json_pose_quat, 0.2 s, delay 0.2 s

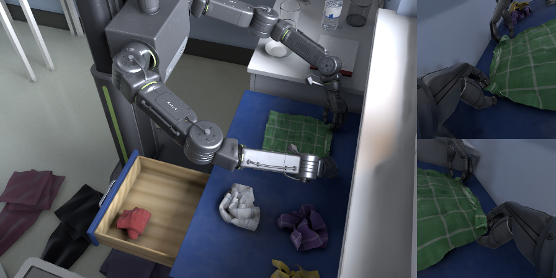R 667 -163 127, -10 25 -96, 76 64 9, 29, tips 13 19 104, 18 60 105, 3 60 105, -11 60 102, -23 62 92. L 667 54 125, -5 -22 -98, -64 76 -14, 29, tips 13 -19 104, 18 -60 105, 3 -60 105, -10 -61 102, -23 -62 92. Base. Camera 606 -992 1217, -23 60 -77, 95 32 -3
{"right": {"position": [0.667, -0.163, 0.127], "rotation": [0.100, -0.413, -0.901, -0.094], "gripper": 0.029, "thumb": [0.013, 0.019, 0.104], "index": [0.018, 0.060, 0.105], "middle": [0.003, 0.060, 0.105], "ring": [-0.011, 0.060, 0.102], "little": [-0.023, 0.062, 0.092]}, "left": {"position": [0.667, 0.054, 0.125], "rotation": [0.059, 0.334, -0.936, 0.095], "gripper": 0.029, "thumb": [0.013, -0.019, 0.104], "index": [0.018, -0.060, 0.105], "middle": [0.003, -0.060, 0.105], "ring": [-0.010, -0.061, 0.102], "little": [-0.023, -0.062, 0.092]}, "base": [0.000, 0.000, 0.000]}

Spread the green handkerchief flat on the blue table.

{"right": {"position": [0.668, -0.165, 0.139], "index": [0.018, 0.061, 0.106], "middle": [0.004, 0.061, 0.105], "ring": [-0.010, 0.060, 0.102]}, "left": {"position": [0.668, 0.056, 0.137], "thumb": [0.013, -0.018, 0.104], "index": [0.018, -0.061, 0.105]}}
